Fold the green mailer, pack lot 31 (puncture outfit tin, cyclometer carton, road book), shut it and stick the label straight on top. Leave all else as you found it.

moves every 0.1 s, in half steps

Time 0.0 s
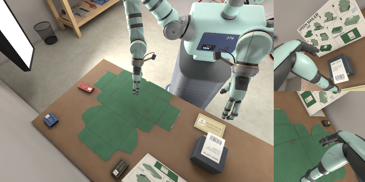C556 R497655363500600500479500402081t513490603i518589604m503590605e497555434 L572612309500600500521500598081t513510603i518411604m503411605e652561338

R501496502 L503496503
B499496496
L502498501 B497486486
R499498504 B493474472
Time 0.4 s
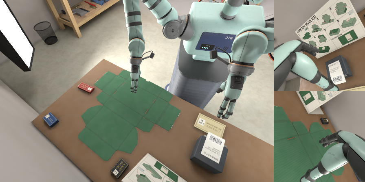C556 R493654368499600501476500403081t513490603i518589604m503590605e495555438 L566612311499600500524500597081t513510603i518411604m503411605e647561338

B490462460
B487453450
B484446442
B483443438
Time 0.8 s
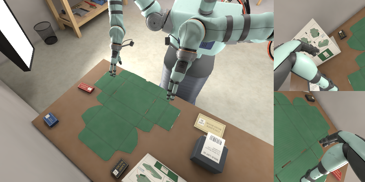C556 R462655399500600500461500408081t513490603i518589604m503590605e479555465 L525612332500600500539500592081t513510603i518411604m503411605e615561344

B483443439
L508496500 B484446442
B486451448
B489460458
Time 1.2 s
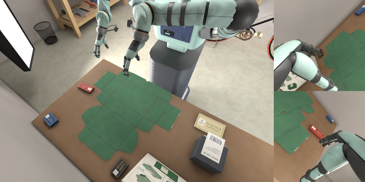C556 R438655438500600500446500416081t513490603i518589604m503590605e465555500 L489612361501600499554500584081t513510603i518411604m503411605e578561357

B492471469
B496484483
hold
hold
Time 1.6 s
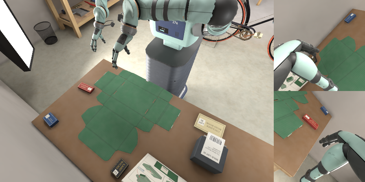C556 R433655448500600500442500419081t513490603i518589604m503590605e462555512 L481612368500600500558500581081t513510603i518411604m503411605e566561362

hold
hold
hold
hold
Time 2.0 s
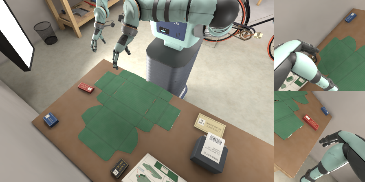C556 R433655447500600500442500419081t513490603i518589604m503590605e462555512 L481612368500600500558500581081t513510603i518411604m503411605e565561363

hold
hold
L505496497
R504486501e496498507 L503484503e498490506
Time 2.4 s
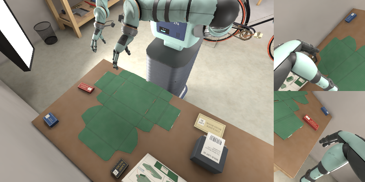C556 R434655447500600500442500419081t513490603i518589604m503590605e462555512 L481612368500600500558500581081t513510603i518411604m503411605e566561362

R501468504498500501500e493486519 L504466507e501472511
R503452505e490474522 L507452506498500501500e504458514
R505446504e489468518 L505448504e504456514
R504448501e490468514 L504450501e501462513
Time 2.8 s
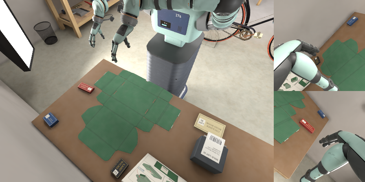C556 R434644448500600499442499419081t513490603i518589604m503590605e462549517 L481601369500600498558501581081t513510603i518411604m503411605e567552366

R502456499e488474513 L501456496e500466508
R501468498e479488517 L500470494e498472506
R501482498502500499500e471504521 L499486496502500499500e496484501
R502494501e480510511 L500498500
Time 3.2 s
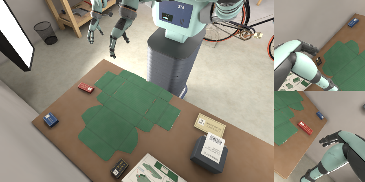C556 R434639447500600500442501418081t513490603i518589604m503590605e458546521 L481596368501600500558500581081t513510603i518411604m503411605e567546367

Re495506503
hold
R504494499
hold
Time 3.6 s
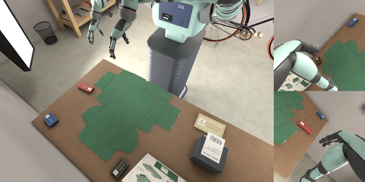C556 R433639447500600500442501418081t513490603i518589604m503590605e457547521 L481596368501600500558500581081t513510603i518411604m503411605e567546367

Lm500501500
Li498500500m500516499
L504496501i497500500m500537488
Li496500500m501548468
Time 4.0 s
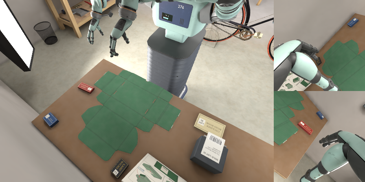C556 R433639447500600500442500418081t513490603i518589604m503590605e457547521 L481596368501600500558500581074t513510603i516411604m503437600e567546367

Li497500500m502537463
Li498500500m501517472
hold
Lm500502494
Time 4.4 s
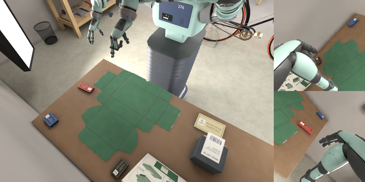C556 R433639447500600500442500418081t513490603i518589604m503590605e457547521 L481596368501600500558500581061t513510603i513411604m505463566e567546367

Lm500500496
Rm500499500
Ri498500500m500484499
Ri496500500m500463488
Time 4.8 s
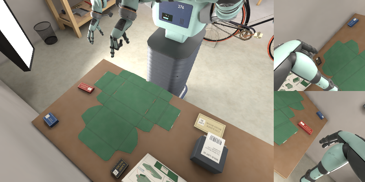C556 R433639447500600500442500418081t513490603i517589604m503581605e457547521 L481596368501600500558500581061t513511603i513411604m505463563e567546367

Ri496500500m501452468
Ri497500500m502463463
Rm501483472
hold
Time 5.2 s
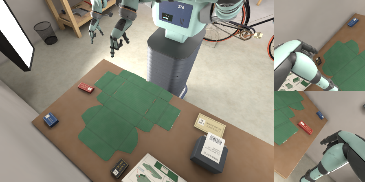C556 R433639447500600500442500418061t513490603i513589604m505537568e457547521 L481596368501600500558500581061t513511603i513411604m505463563e567546367

Rm500498494
Rm500500496
hold
Re493514510
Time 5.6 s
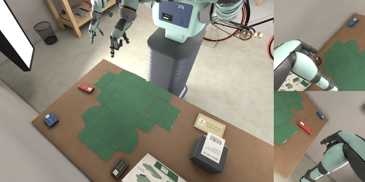C556 R433639447500600500442500418061t513489603i513589604m505537563e457547521 L481596368501600500558500581061t513511603i513411604m505463563e567546367

Re488524520 Lt500499500i500501500
R520508474500484500500 L513522485497512503500t500494501i500506501
R540524439500464500500 L527558462495530505500t500490499i499511496
R550532418499454502500e414670511 L534578445494538507500t500488495i500515490
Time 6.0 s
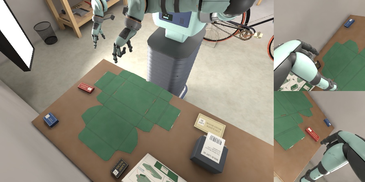C556 R439643439500600501457501410061t513489603i513589604m505537563e449559524 L484605363498600497569504572048t513503604i513421603m505463563e572551361

R550532416498452501500e424714504 L535582443494540507500t500487488i500512487
R554530418498450499500 L535582448494540507500t500488493i500505498m500500499
R556530418498450499500 L537580450494540507500t500501498i500498500
R559532417498450499500 L537580448492540506500t500499497i500501497
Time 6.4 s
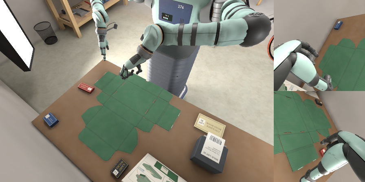C556 R450651420501600500494500400061t513489603i513589604m505537563e436599517 L491624350492599493588510547035t513493597i513428597m505463562e586568348

R559532417500452500500 L538580446492540506500t500497499i501504499
R557532416499452502500 L535580448494540507500t500501499i500499499
R554532418498450501500 L535582448494540507500t500499497i500500498
R552530417498450499500 L535582448494540507500t500496500i500505498
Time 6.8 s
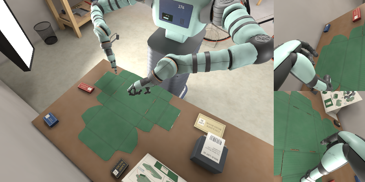C556 R462659401500600500532500405061t513489603i513589604m505537563e434617496 L498643338485599492597516517033t513492594i513430593m505463562e598583344

R552530419498452499500 L535580450494540507500t500502499i500499499
R554532419498452499500 L533580447492540506500t500500498i500499500
R552532419498452499500e534540393 L532580445490540506500i500498498
R552532419498452501500e545534392 L532580447492540508500
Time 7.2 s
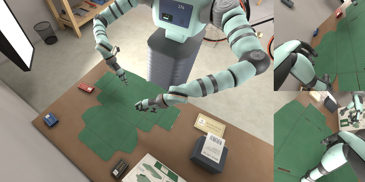C556 R473667382501600500565500424061t513489603i513589604m505537563e440626472 L505662326479597493597520487032t513491592i513430592m505463562e603598343

R551536421498454501500e552526394 L532582451492538508500
R540554440498464501500 L526588466494528507500i499500500
R524576467498478499500 L515594483497518503500
R508560488 L505566497496508501500
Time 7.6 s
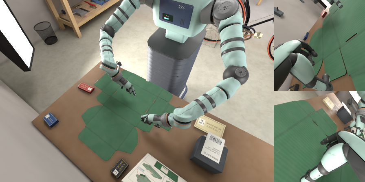C556 R481680370501600500581499442061t513489603i513589604m505537563e451632454 L510682319474596495592524468032t513491591i513430591m505463562e601621349

R500524500499498502500 L501524504
hold
R499496504
hold
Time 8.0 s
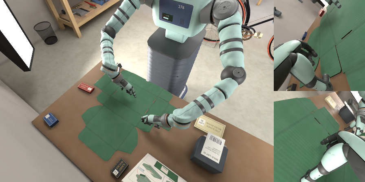C556 R481682370500600500582500443061t513489603i513589604m505537563e452634454 L510683319474596494592523468032t513491591i513430591m505463562e600623350

hold
hold
R499494504 L497492503
hold
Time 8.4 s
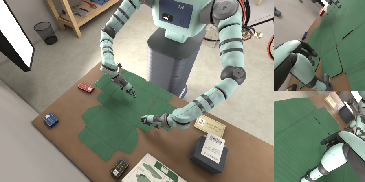C556 R481682370500600500582500442061t513489603i513589604m505537563e452634454 L509683319474596494592523468032t513491591i513430591m505463562e600623350

hold
hold
R501512504
R501526504
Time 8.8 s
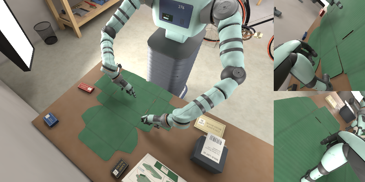C556 R481684371500600500582500442061t513489603i513589604m505537563e452634454 L509683319474596494592523468032t513491591i513430591m505463562e600623350

R503532505500502500500
R503530505
R501516504 L501494502
hold
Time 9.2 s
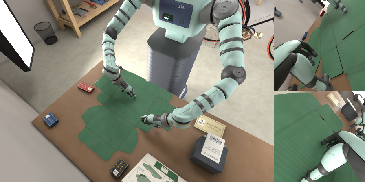C556 R481688371500600500581500442062t512488603i513589604m505537563e454637454 L510682319474596494592523468032t513491591i513430591m505463562e600623350

R499508502
hold
Rt501502501 L498500501
Rt501502501 L498512501
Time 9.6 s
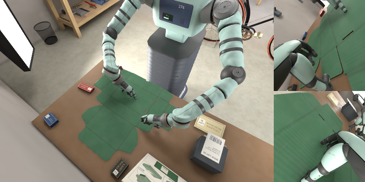C556 R481688371500600500581500442062t512488603i513589604m505537563e454637454 L509683319474596494592523468032t513491591i513430591m505463562e599623350

L499526502
L500532500500502500500
Rt501503501 L498530501
L490516507
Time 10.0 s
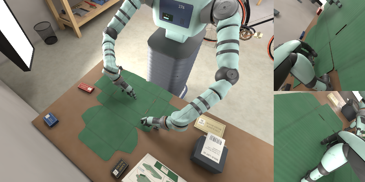C556 R481688371500600500581500442062t512489603i513589604m505537563e454637454 L509689319474596494592523467032t513491591i513430591m505463562e596627352

L484504514e487498501
Rt502503501 L487504511
L492502506t501499500
L492492506
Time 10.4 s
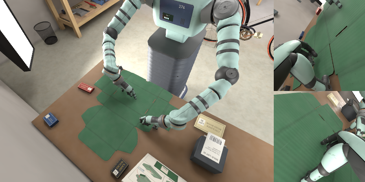C556 R481688371500600500581500442062t512488603i513589604m505537563e454637454 L507689320474596494592522467033t511493591i513430591m505463562e595626351

Rt502504501 L492478506
R499508504500500500500t502505502 L489464509t502497499
L486456513
L483456516
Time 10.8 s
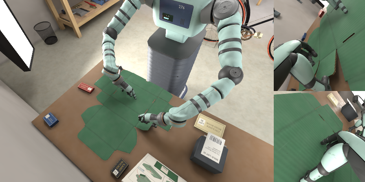C556 R481688371500600500581499442063t514488603i513589604m505537563e454637454 L506682321474596494592523467034t510493592i513430591m505463562e597623350

Rt501506502 L478460519t504496498
L473464522
Rt500507502i501500500 L476470518t504497499
L507492498
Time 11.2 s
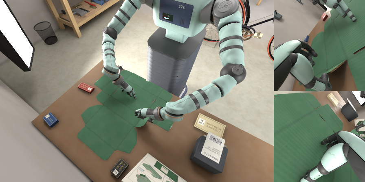C556 R481688371500600500581500442062t513488603i513589604m505537563e454637454 L502675324474596494592523467030t513489591i513430591m505463562e596618348

L538516475e516510502
Rt500507502 L541548472t502500500e505530512
L528572481t499502500e488546520
Rt500507502 L515552492t498502501e486534515
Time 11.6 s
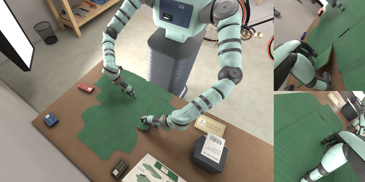C556 R481688371500600500581500442062t513489603i513590603m505537563e454637454 L509687319474596495591523467030t515489591i513430591m505463562e597624350

Ri501499500
hold
Rt500508502i501498500 Lt499501500
hold
Rt500508502i501496501
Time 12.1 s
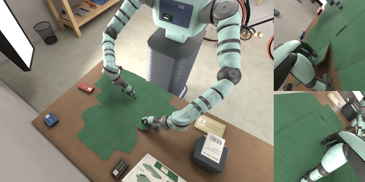C556 R481688371500600500581500442062t513488603i513590603m505537563e454637454 L510688319474596494592523467032t513491591i513430591m505463562e597625351

Ri501494502 L500498500
Ri501492502
Rt500509502i501490503
Rt499509502i501489503
Rt499510502i501487504
Ri501485504
Rt499508501
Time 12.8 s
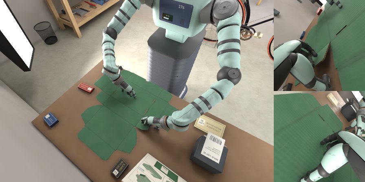C556 R481688371501600499581499441060t513489603i513587604m505537563e454637454 L510688319474596494592523467032t513491591i513430591m505463562e597625351

Rt499506501 L490498507
Rt499505500 L470498519500502500500
Rt499504500 L457478527
L454444531
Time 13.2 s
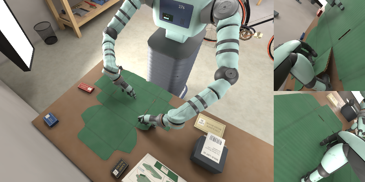C556 R481688371501600499581499442058t513490603i513585605m505537563e454637454 L504686322473596494591523466032t513491591i513430591m505463562e594625351

L450434538
L439446547e467462491
L429472555e450478501
Rt500503500 L424504558e438502514
